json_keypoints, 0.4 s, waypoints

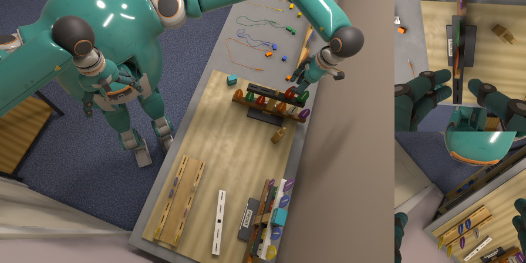R 263 -16 381, 0 0 -100, -19 98 0, 126, tips 0 -75 146, 12 74 147, -12 74 147. L 377 533 260, -17 -11 -98, 70 -71 -4, 19, tips 0 18 146, 12 -19 147, -12 -18 147. Base. Camera 664 57 985, -34 15 -93, 41 91 -1
{"right": {"points": [262.8, -15.6, 500.7, 276.6, -87.3, 380.7, 248.7, 56.1, 380.7], "thumb": [0.0, -74.9, 145.6], "index": [11.5, 73.6, 146.7], "middle": [-11.5, 73.6, 146.7]}, "left": {"points": [397.5, 545.7, 377.6, 391.1, 518.6, 259.2, 363.4, 546.6, 260.9], "thumb": [0.0, 18.1, 146.0], "index": [11.5, -19.0, 146.8], "middle": [-11.5, -17.6, 147.3]}, "base": [0.0, 0.0, 0.000]}

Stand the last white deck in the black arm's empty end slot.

{"right": {"points": [263.2, -15.5, 500.4, 276.9, -87.2, 380.4, 249.0, 56.2, 380.5]}, "left": {"points": [429.8, 440.2, 372.4, 437.9, 402.9, 256.3, 394.0, 418.3, 257.6], "thumb": [0.0, 22.1, 145.9], "index": [11.5, -21.2, 146.8], "middle": [-11.5, -21.7, 147.3]}}
